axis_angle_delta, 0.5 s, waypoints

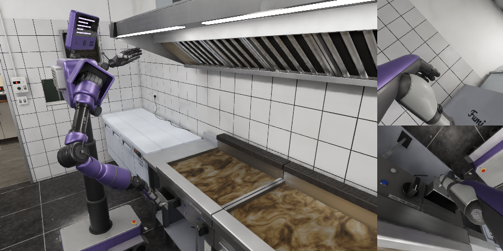R 439 -526 830, 98 17 -4, -9 30 -95, 52, tips 98 182 130, 47 252 168, 7 268 178, -31 258 165, -70 215 149. L 657 430 1793, 62 -77 15, -70 -63 -34, 168, tips 26 19 216, 37 -182 218, 7 -183 219, -22 -184 213, -49 -181 180. Camera -252 -1957 1845, 51 80 -32, 84 -55 -3

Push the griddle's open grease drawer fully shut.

right position: 5.3 0.2 0.4; rotation: 0.05 -0.90 -0.44 4.2; gripper: 5.1; thumb: 0.0 0.0 0.0; index: 0.0 -0.1 0.1; middle: 0.1 0.0 0.0; ring: 0.0 -1.1 1.2
left position: 0.0 0.0 0.0; rotation: -0.40 -0.80 -0.45 0.2; index: 0.0 0.0 0.0; ring: 0.0 0.0 0.0
